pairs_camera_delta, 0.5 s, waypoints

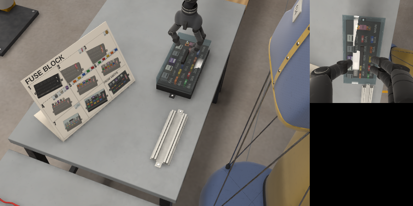R 132 -250 1509, 0 60 80, 93 29 -21, 49, tips 0 -36 176, 15 35 178, -15 35 178. Base. Camera 1251, 0 -58 -81

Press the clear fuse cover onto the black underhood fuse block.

position x=+0 y=-31 z=-44 rotation rx=+0.2 ry=+0.2 rz=-0.2 grip=+1 thumb thumb_x=+0 thumb_y=+0 thumb_z=+0 index index_x=+0 index_y=+0 index_z=+0 middle middle_x=+0 middle_y=+0 middle_z=+0 | base forward=+0 left=+0 turn_left=+0.0
